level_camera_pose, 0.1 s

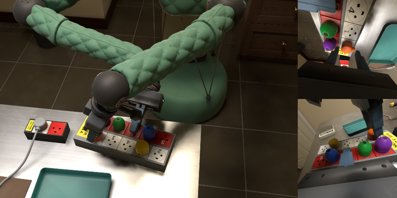R -60 783 565, -32 33 -89, -94 1 34, 0. L -166 758 543, -32 94 12, -34 0 -94, 50. Camera 836, -2 76 65, 100 2 0
R485696391468533411406501534000 L458690386468594512466500406050

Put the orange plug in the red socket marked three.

R485700391468537413406500534000 L459693385468594512466501406050
